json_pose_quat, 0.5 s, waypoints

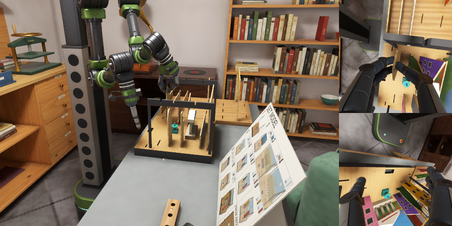R 315 -379 126, -1 56 -83, -35 77 53, 126, tips 0 -75 145, 12 74 146, -12 74 146. L 416 -208 178, -11 27 -96, 99 4 -10, 0, tips 0 7 144, 12 -8 146, -12 -7 146. Base. Camera 670 -1340 529, -20 91 -38, 98 21 0
{"right": {"position": [0.315, -0.379, 0.126], "rotation": [0.050, -0.171, 0.940, 0.291], "gripper": 0.126, "thumb": [0.000, -0.075, 0.145], "index": [0.012, 0.074, 0.146], "middle": [-0.012, 0.074, 0.146]}, "left": {"position": [0.416, -0.208, 0.178], "rotation": [0.134, -0.689, -0.710, -0.060], "gripper": 0.000, "thumb": [0.000, 0.007, 0.144], "index": [0.012, -0.008, 0.146], "middle": [-0.012, -0.007, 0.146]}, "base": [0.000, 0.000, 0.000]}

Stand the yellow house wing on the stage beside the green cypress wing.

{"right": {"middle": [-0.012, 0.074, 0.147]}, "left": {"position": [0.416, -0.208, 0.173], "thumb": [0.000, -0.017, 0.130], "index": [0.012, 0.014, 0.134], "middle": [-0.012, 0.016, 0.134]}}
